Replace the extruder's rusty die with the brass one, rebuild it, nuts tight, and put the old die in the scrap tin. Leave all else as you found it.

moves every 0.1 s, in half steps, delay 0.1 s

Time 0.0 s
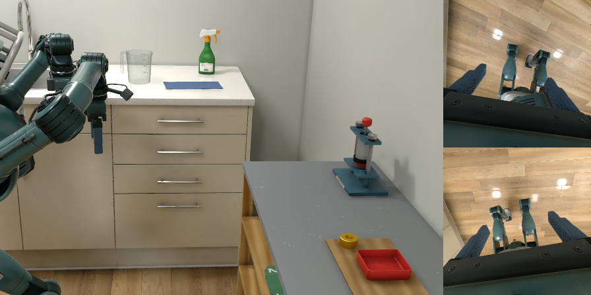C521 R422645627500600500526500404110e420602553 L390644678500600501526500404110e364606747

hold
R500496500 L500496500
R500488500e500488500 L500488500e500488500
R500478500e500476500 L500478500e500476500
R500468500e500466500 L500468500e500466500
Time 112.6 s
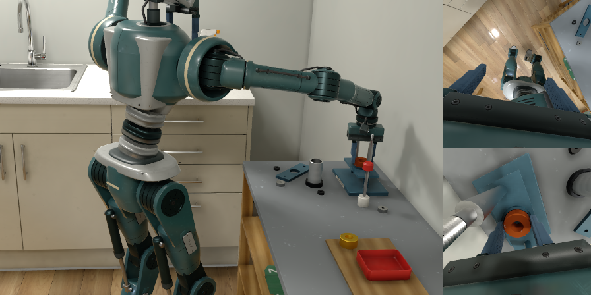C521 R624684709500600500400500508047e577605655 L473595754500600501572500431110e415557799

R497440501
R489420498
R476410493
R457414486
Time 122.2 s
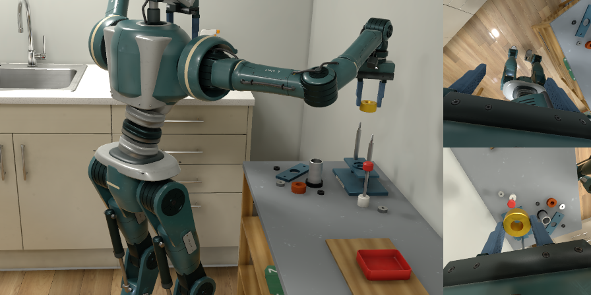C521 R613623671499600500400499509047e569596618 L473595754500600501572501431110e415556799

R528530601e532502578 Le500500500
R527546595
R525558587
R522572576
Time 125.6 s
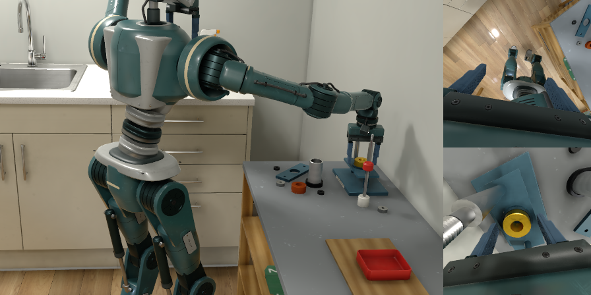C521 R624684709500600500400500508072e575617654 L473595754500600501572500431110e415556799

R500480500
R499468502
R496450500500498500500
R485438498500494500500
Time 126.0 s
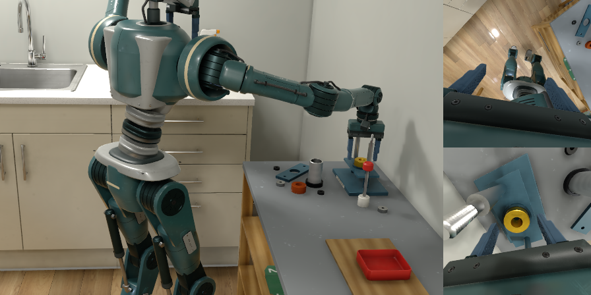C521 R624679710500600500400500508072e575614652 L473595754500600501572500431110e415556799

R467432497500492500500
R445446495500492500500
R424474491500492500500
R415504491499490502500
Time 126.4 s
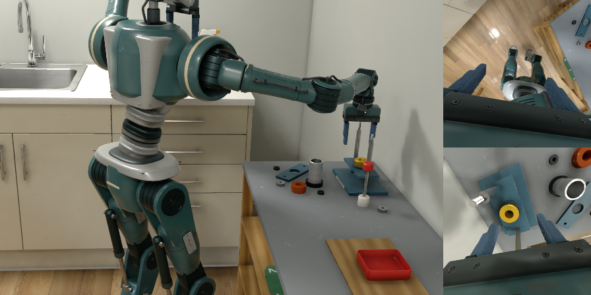C521 R615666709501600500400501502072e575610642 L473595754500600501572500431110e415556799

R413526490499490502500
R415540491499490502500
R417546490501490503500
R428546492501492503500
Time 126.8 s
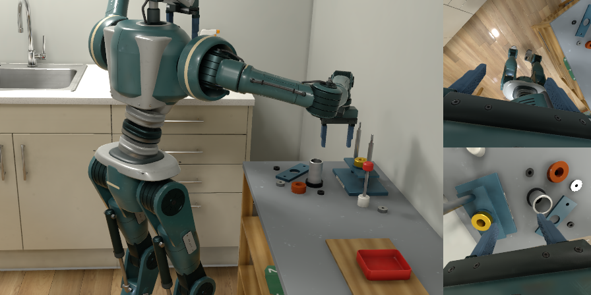C521 R596672706500600500400500494072e573612634 L473595754500600501572500431110e415556799

R444540492
R464526497500498500500
R486510501500498500500
R497502501
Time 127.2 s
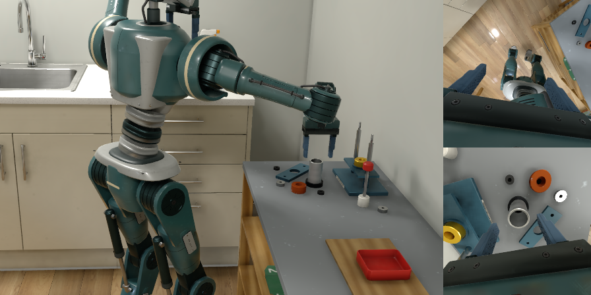C521 R586679705500600500400500491072e572614632 L473595754500600501572500431110e415556799

hold
hold
R501520498
R501544498e500506504
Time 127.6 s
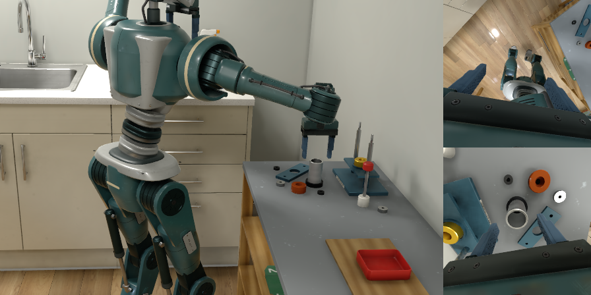C521 R586681705500600500400500491072e572614632 L473595754500600501572500431110e415556799

R499562497
R500568500
R500566500
R500558500
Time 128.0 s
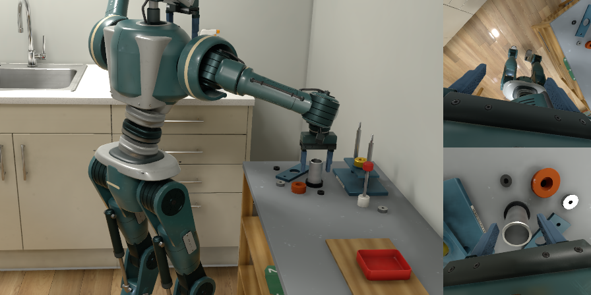C521 R586695705500600500400500491072e572618634 L473595754500600501572500431110e415556799

R500544500
R498530499
R500516500
hold
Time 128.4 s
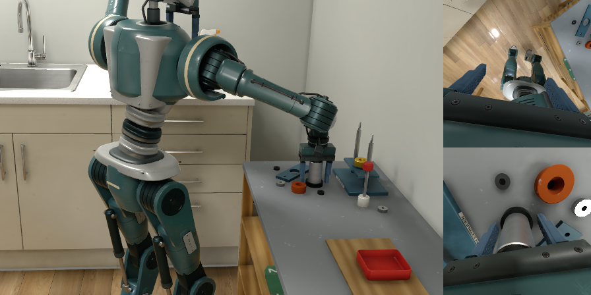C521 R586702705500600500400500491072e571621636 L473595754500600501572500431110e415556799

hold
hold
R500498500500500500460
R500498500500500500460
R500500500500500500460
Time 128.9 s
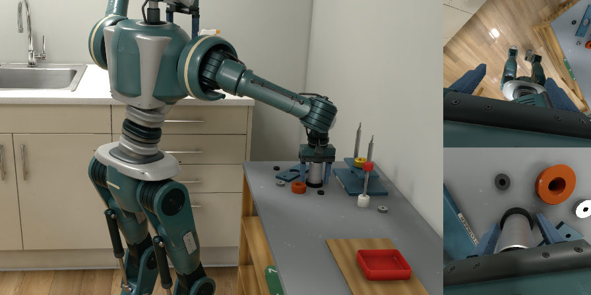C521 R586702705500600500400500491061e571621636 L473595754500600501572500431110e415556799

R500500500500500500460
R500500500500500500490
R500500500500500500490
R500494500500500500490
R500484500
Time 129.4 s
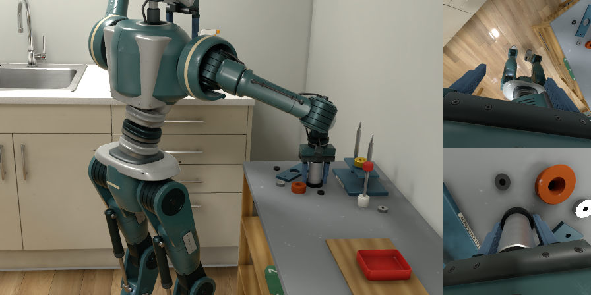C521 R586701705500600500400500491057e571621636 L473595754500600501572500431110e415556799

R506462501
R512438503
R530422504
R554422507
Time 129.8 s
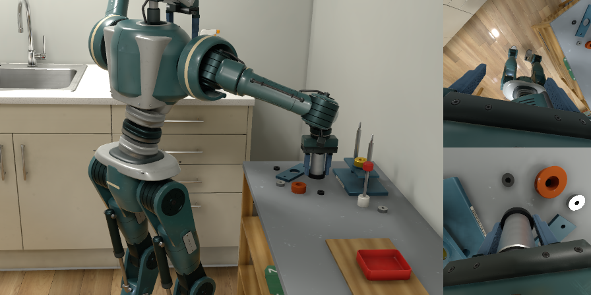C521 R589690705500600500400500491057e572617634 L473595754500600501572500431110e415556799

R575430510
R587444510
R596458511
R600470511
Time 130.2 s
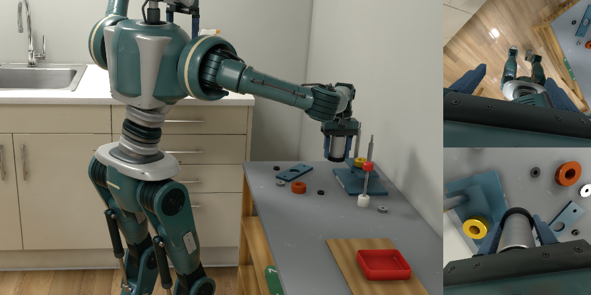C521 R608677707499600500400499491057e574614641 L473595754500600501572500431110e415556799

R593482509
R575496508
R548504506
R520504502
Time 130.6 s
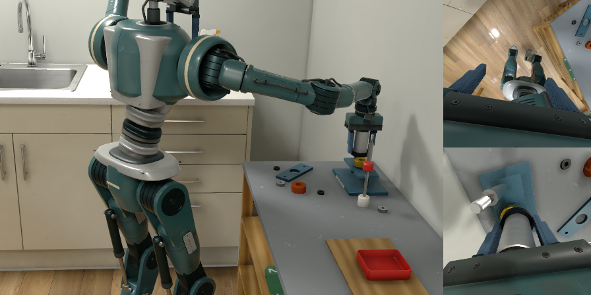C521 R624675709499600500400499491057e575613652 L473595754500600501572501431110e415556799

R504500500
hold
hold
R503514499
R503526499
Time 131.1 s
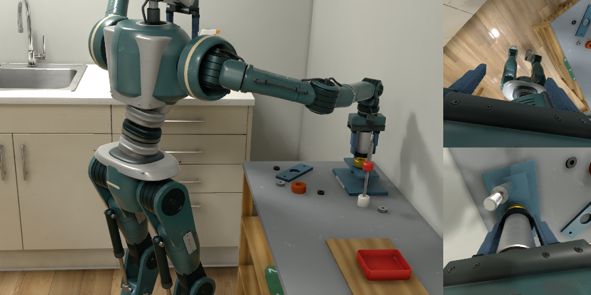C521 R624676709500600500400500491057e575614653 L473595754500600501572500431110e415556799

R501528498
R500522500
R500512500
hold
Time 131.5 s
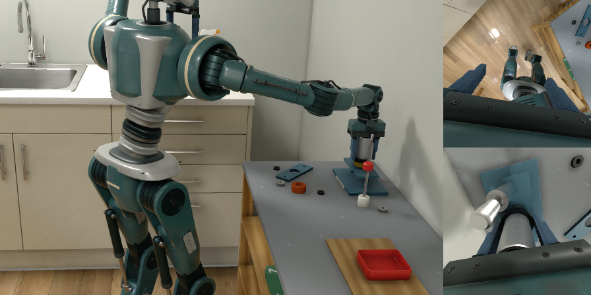C521 R625681709500600500400500491057e575615654 L473595754500600501572500431110e415556799

hold
R500504500500500500515
hold
hold
